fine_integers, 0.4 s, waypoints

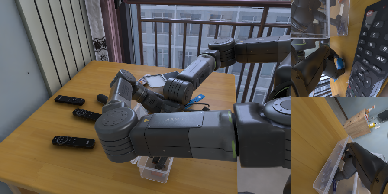R 352 230 6, 25 12 -96, -46 89 -1, 31, tips 16 15 108, 16 79 109, 7 43 74, -10 40 66, -22 39 60. L 450 60 13, -7 -65 -76, 99 -12 1, 20, tips 15 -23 124, 14 -71 125, 7 -45 62, -10 -43 56, -22 -42 51. Base. Camera 51 587 573, 57 -59 -58, -74 -67 -5
35181,23050,575,-6879,27842,814,3091,1598,1507,10827,1588,7875,10911,666,4320,7388,-1015,3994,6600,-2151,3926,5979,45004,6001,1253,19304,17101,-7061,1993,1467,-2276,12394,1420,-7079,12504,651,-4459,6245,-1005,-4279,5572,-2175,-4177,5058,0,0,0

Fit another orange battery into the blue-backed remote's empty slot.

34880,23238,148,-6839,27958,1222,1017,1748,2911,10665,1720,6575,10762,666,4321,7398,-1021,3986,6566,-2076,3901,5902,44949,6151,786,19346,17235,-7056,489,2394,-6349,10611,2183,-3122,10759,649,-4461,6236,-1057,-4239,5640,-2133,-4181,5049,11,-9,-3
